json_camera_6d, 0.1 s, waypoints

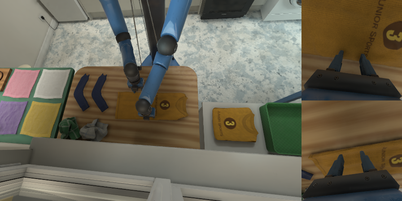R -80 -65 914, 11 43 90, 99 3 -13, 51. L -10 98 884, 12 31 94, 99 3 -14, 51. Base. Camera 1028, -12 -32 -94
{"right": {"position": [-0.080, -0.065, 0.914], "rotation": [0.086, -0.902, 0.423, 0.991, 0.032, -0.133], "gripper": 0.051}, "left": {"position": [-0.010, 0.098, 0.884], "rotation": [0.074, -0.950, 0.304, 0.990, 0.032, -0.140], "gripper": 0.051}, "base": [0.000, 0.000, 0.000]}

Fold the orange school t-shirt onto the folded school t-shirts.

{"right": {"position": [-0.080, -0.065, 0.914], "rotation": [0.086, -0.902, 0.424, 0.990, 0.032, -0.134], "gripper": 0.051}, "left": {"position": [-0.009, 0.101, 0.892], "rotation": [0.076, -0.948, 0.309, 0.990, 0.034, -0.137], "gripper": 0.051}, "base": [0.000, 0.000, 0.000]}
